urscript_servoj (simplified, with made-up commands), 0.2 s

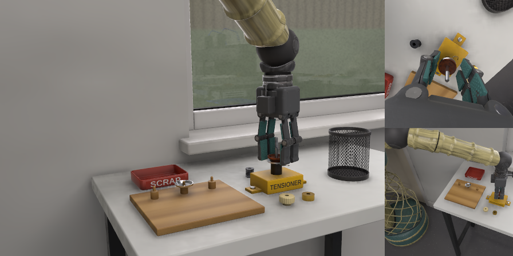R joints 122 45 13 63 -40 -61 -163, 822 -703 1010, 0 -1 -100, -48 -88 1, 49. Torso joints 735. Base. Camera -8 -852 1222, 91 38 -18, 38 -92 -4
servoj([2.1362, 0.7888, 0.2236, 1.0999, -0.7054, -1.0589, -2.8488])
rq_move(144)
set_torso([0.735])
set_base([0.000, 0.000, 0.0000])

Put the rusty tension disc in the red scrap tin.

servoj([2.1388, 0.7879, 0.2223, 1.1027, -0.7065, -1.0583, -2.8468])
rq_move(176)
set_base([0.000, 0.000, -0.0002])
